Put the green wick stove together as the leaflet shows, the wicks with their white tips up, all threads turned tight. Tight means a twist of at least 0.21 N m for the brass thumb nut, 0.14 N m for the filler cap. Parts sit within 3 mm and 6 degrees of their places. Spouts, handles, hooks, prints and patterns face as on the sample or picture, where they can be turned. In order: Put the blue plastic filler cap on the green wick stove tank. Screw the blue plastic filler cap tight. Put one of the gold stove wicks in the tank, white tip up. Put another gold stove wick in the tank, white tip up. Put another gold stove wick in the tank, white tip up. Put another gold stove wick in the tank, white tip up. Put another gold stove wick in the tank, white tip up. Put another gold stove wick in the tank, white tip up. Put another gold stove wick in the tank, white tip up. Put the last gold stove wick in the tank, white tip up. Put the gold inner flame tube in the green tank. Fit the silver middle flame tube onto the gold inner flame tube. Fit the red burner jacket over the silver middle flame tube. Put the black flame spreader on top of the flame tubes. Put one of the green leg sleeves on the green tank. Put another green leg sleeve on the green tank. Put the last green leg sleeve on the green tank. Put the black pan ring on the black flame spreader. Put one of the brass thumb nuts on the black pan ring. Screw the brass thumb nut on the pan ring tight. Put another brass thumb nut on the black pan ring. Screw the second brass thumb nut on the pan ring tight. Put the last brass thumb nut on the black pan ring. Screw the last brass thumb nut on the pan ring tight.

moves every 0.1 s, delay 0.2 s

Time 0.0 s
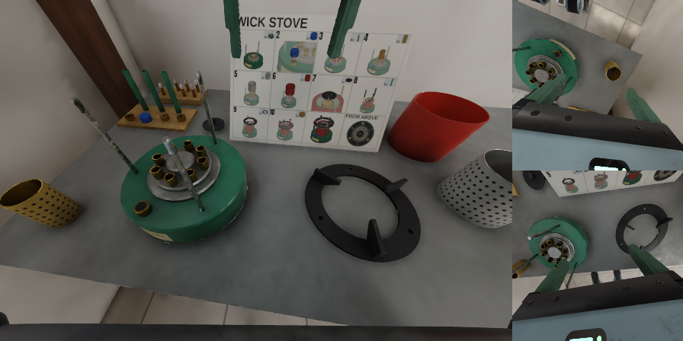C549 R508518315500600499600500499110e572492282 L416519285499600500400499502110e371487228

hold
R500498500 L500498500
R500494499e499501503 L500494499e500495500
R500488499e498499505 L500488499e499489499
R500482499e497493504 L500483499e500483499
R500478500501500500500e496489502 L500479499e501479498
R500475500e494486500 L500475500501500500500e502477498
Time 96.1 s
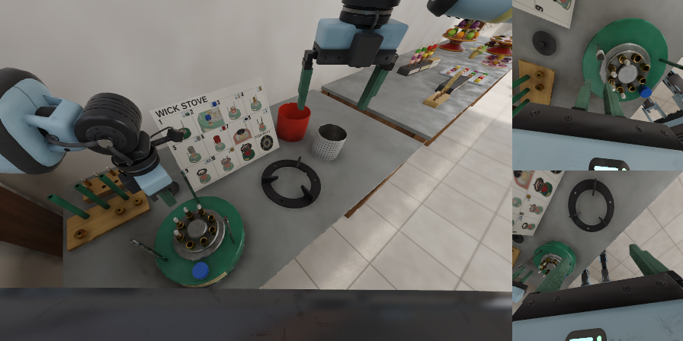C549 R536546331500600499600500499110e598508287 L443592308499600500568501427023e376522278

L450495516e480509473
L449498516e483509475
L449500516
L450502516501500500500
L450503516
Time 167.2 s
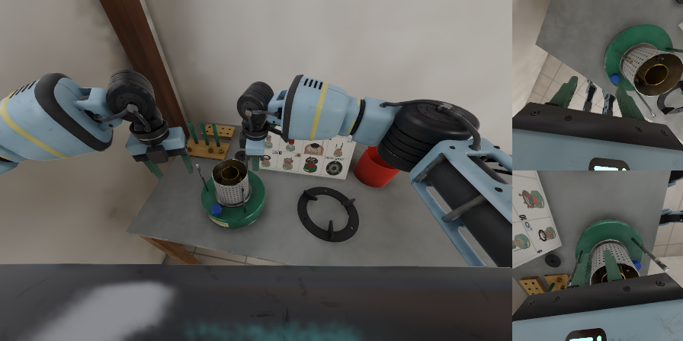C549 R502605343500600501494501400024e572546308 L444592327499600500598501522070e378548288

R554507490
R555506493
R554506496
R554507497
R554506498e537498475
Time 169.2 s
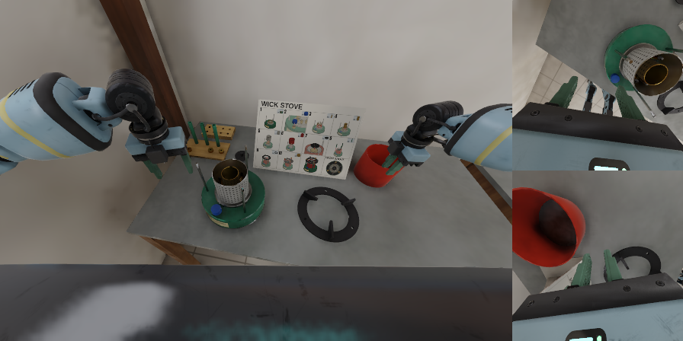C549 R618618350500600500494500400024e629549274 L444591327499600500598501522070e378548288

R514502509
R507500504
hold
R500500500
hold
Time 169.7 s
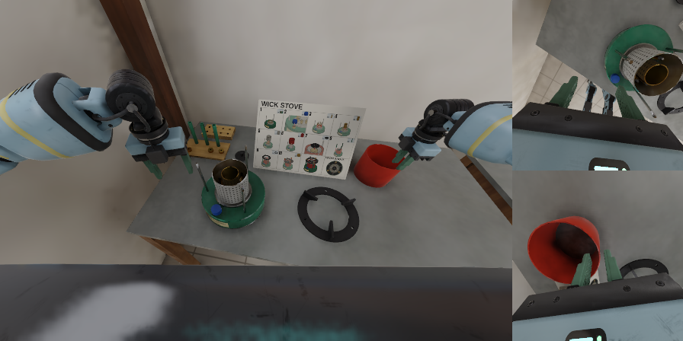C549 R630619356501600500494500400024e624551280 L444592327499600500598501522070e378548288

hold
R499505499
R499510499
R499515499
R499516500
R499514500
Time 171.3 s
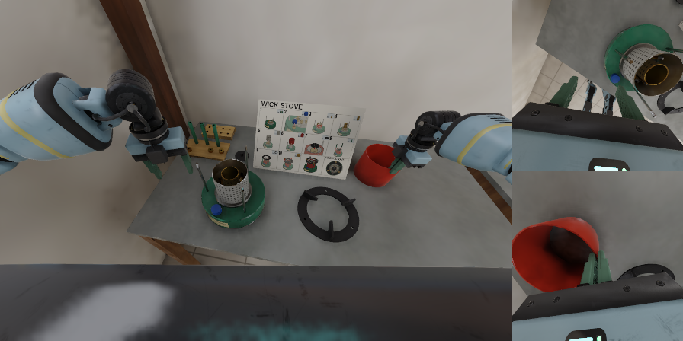C549 R630628356501600500494500400003e623554280 L444592327499600500598501522070e378548288

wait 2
R500494499 L496500503
R498487497 L491500508
R492477491500499500500 L483500515
R484471483500496500500 L476500521
R477471474501491501500 L472500524
R472474468501487501500 L471500525
R469477466500487500500e517487473 L475500522
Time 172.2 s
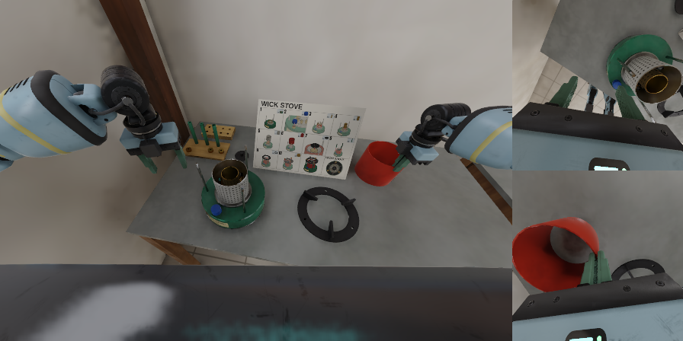C549 R626619351501600499496499400003e628550275 L437591333499600500598501522070e377548287

R466478467500488500500 L480500518
R463479470500489501500 L486501512
R461480472500489501500 L492502507
R460478477500487500500 L496499504
R458477480500484500500
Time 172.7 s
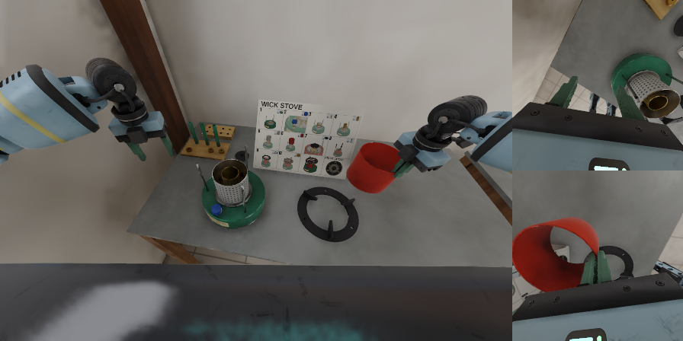C549 R609607335501600500519500402003e636545263 L425592344499600499598501522070e376548286

R456477482500483501500 L500500500
R455477485500484501500e493491513
R454477486500485500500e490489518
R455477488500485500500e488490520
R455477490500485501500e484489523
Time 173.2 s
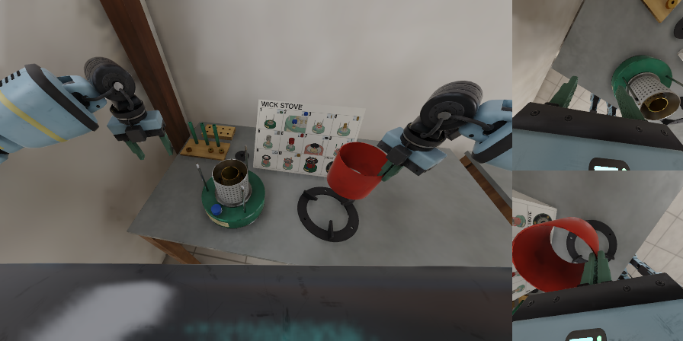C549 R586595324501600500546500411003e635541264 L424592345499600500598501522070e376547286

R454477492500486501500
R453478494501486500500
R454478497501485500500
R453478499500486501500
R454478502500487501500e467485528
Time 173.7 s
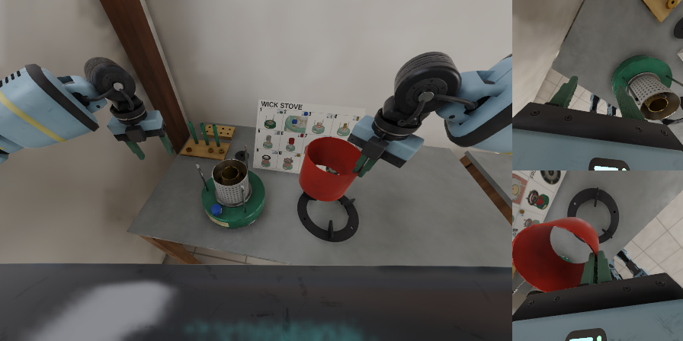C549 R561583319501600500569499427003e626535278 L424592345499600500598501522070e376547286

R454478505500487501500e464484527
R454479508501487501500e461485525
R455480510501488500500e460487523
R458480512501489500500e461487519
R464485511500491501500e465491515
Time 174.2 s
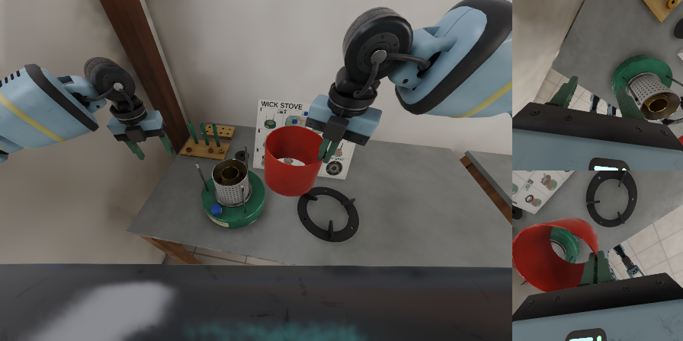C549 R535571320501600500585499448003e607528294 L424592345499600500598501522070e376547286

R472487509501493501500
R482491506501495501500
R490495504500497501500
R495498502
hold
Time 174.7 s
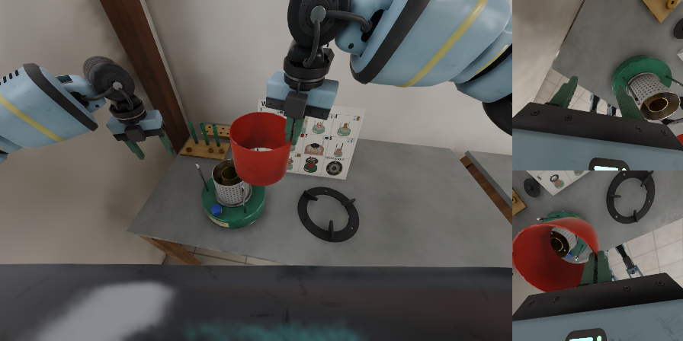C549 R518563325501600501592500462003e590523301 L424592345499600500598501522070e376547286

hold
hold
B500501497
B502505487
B504511472
B506517458
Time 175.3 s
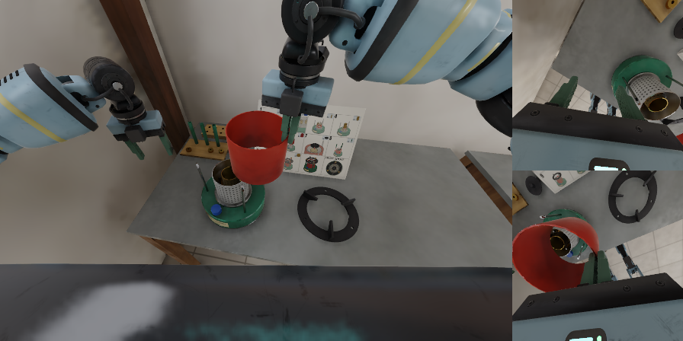C549 R516563326500600500593500463003e588522302 L424592345499600500598501522070e376547286

B508522446
B509526437
B510528431
B511529428
B511528429
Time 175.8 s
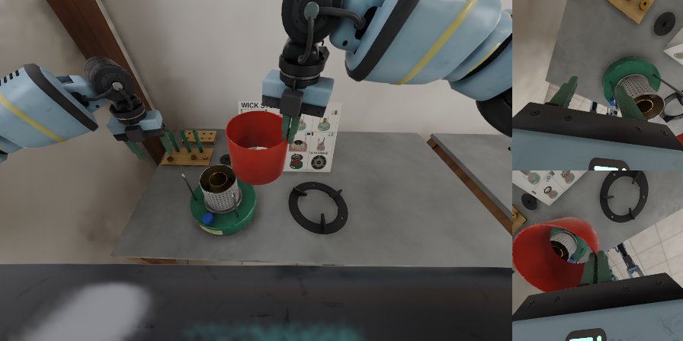C549 R516563326500600500593500462003e588522302 L424592345499600500598501522070e376547286

B511526432
B510524438
B508521448
B505516460
B503510474
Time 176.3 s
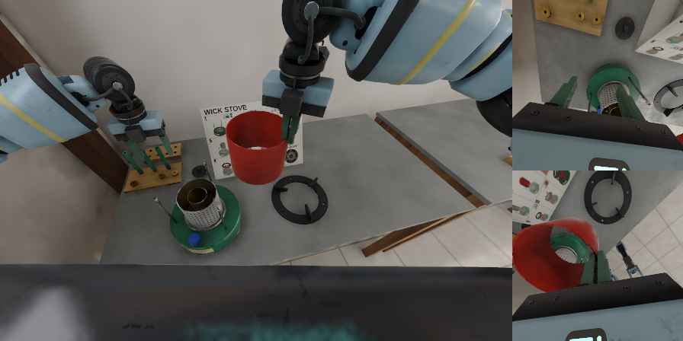C549 R517563326500600500593500462003e589522301 L424592345499600500598501522070e376547286

B502505488
hold
hold
R500499500
hold
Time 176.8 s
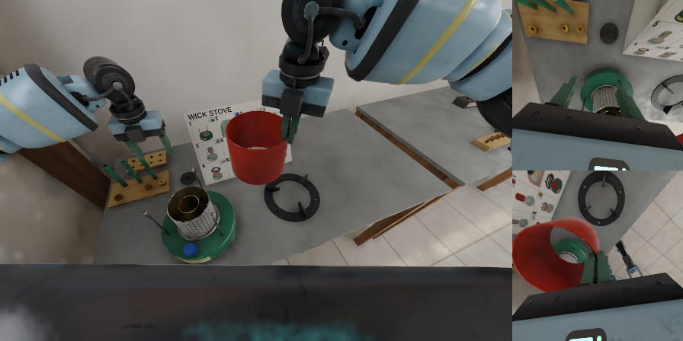C549 R516563326500600500593500462003e588522301 L424592345499600500598501522070e376547286

hold
hold
R494500498500498500500
R487500496500496500500
R475500493500493501500
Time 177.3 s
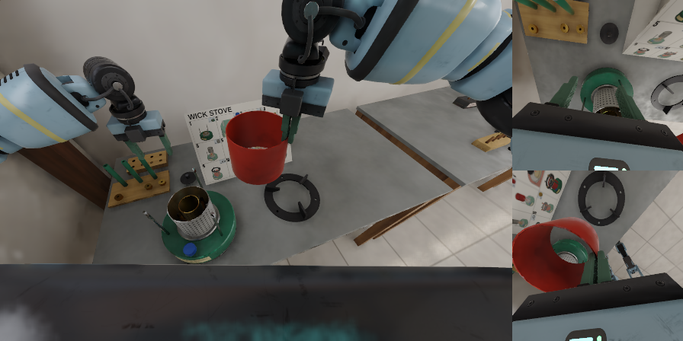C549 R516563326500600500593500463003e588522301 L424592345499600500598501522070e376547286

R465500491500491501500
R457500488500488500500
R452500487501487500500
R451501486501487501500
R452501486500486501500
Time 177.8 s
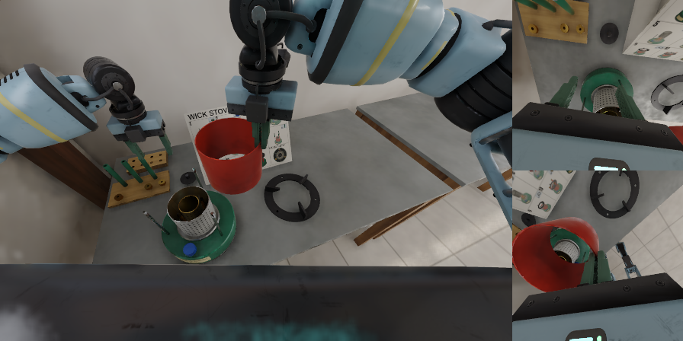C549 R499563321501600500598499479003e575522305 L424592345499600500598501522070e376547286

R453502487500486501500
R456503488500487501500
R465506491500490500500
R475509493500493500500
R487510496
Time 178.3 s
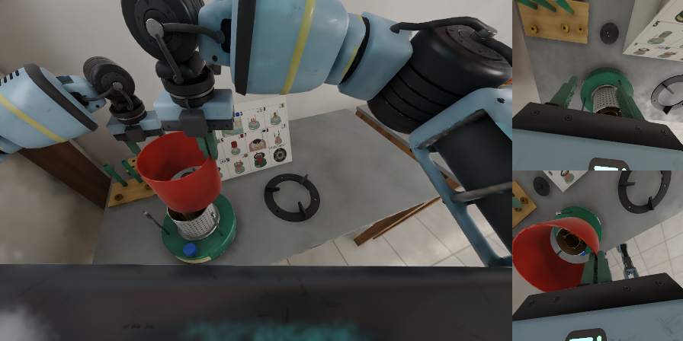C549 R474565314501600500600499504003e551522305 L424592345499600500598501522070e376547286

R496509499
R500505500
hold
hold
hold
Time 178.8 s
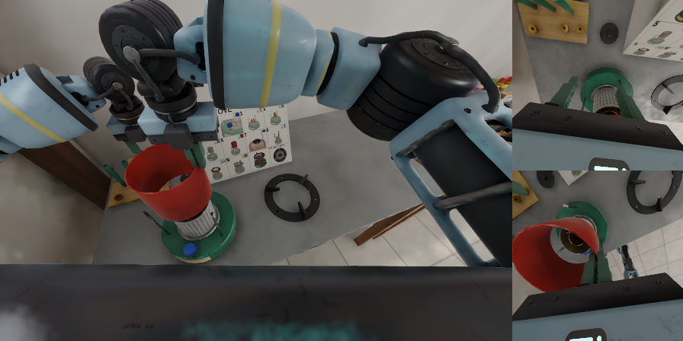C549 R469569313501600500600499508003e544524305 L424592345499600500598501522070e376547286

hold
R499505501
R498512502
R498523502
R499532501e501513503
R499538500
R499539500
